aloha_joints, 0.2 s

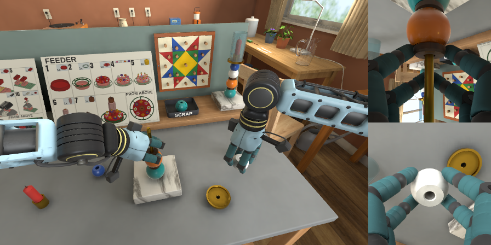R joints 105 63 -95 118 99 -94 -71, 416 -236 120, 0 -1 -100, -60 80 -1, 25, tips 19 -20 130, 19 21 130, -19 20 130, -19 -20 130. L joints 117 40 -111 122 -109 42 141, 488 -2 153, 51 -49 -71, 70 71 0, 30, tips 18 23 131, 19 -23 131, -19 -6 126, -19 6 126. Torso joints 571. Base. Head -11 38. Camera 138 -18 504, 77 -16 -62, -20 -98 0
[2.035, 0.693, -1.938, 2.129, -1.906, 0.734, 2.464, 0.27, 0.018, 0.023, 0.131, 0.019, -0.023, 0.131, -0.019, -0.006, 0.126, -0.019, 0.006, 0.126, 1.830, 1.093, -1.659, 2.055, 1.735, -1.645, -1.247, 0.23, 0.019, -0.020, 0.130, 0.019, 0.021, 0.130, -0.019, 0.020, 0.130, -0.019, -0.020, 0.130, 0.571, 0.000, 0.000, 0.000, -0.200, 0.660]

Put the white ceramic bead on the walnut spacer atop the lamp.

[2.040, 0.698, -1.936, 2.145, -1.922, 0.755, 2.499, 0.30, 0.018, 0.026, 0.131, 0.019, -0.026, 0.131, -0.019, -0.009, 0.126, -0.019, 0.009, 0.126, 1.878, 0.962, -1.614, 1.976, 1.811, -1.696, -1.186, 0.09, 0.018, -0.004, 0.124, 0.019, -0.007, 0.118, -0.019, -0.006, 0.118, -0.019, 0.005, 0.119, 0.572, 0.000, 0.000, 0.000, -0.201, 0.661]
